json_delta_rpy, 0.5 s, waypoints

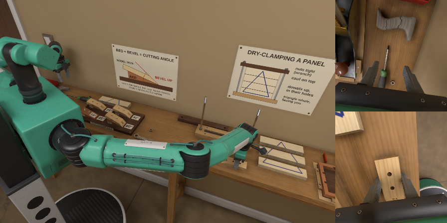R 645 -619 15, 0 1 -100, -93 -37 0, 43. L 373 536 139, 1 0 -100, 93 36 1, 54. Base. Camera -112 -822 885, 59 52 -62, 68 -73 2

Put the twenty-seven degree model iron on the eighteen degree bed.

{"right": {"position": {"x": -2.9, "y": 8.2, "z": 36.9}, "rotation": {"roll": -0.3, "pitch": 0.0, "yaw": 2.3}, "grip": 0.30}, "left": {"position": {"x": 0.2, "y": -0.1, "z": 0.0}, "rotation": {"roll": -0.1, "pitch": 0.0, "yaw": 0.0}}, "base": {"forward": 0.0, "left": 0.2, "turn_left": 0.0}}
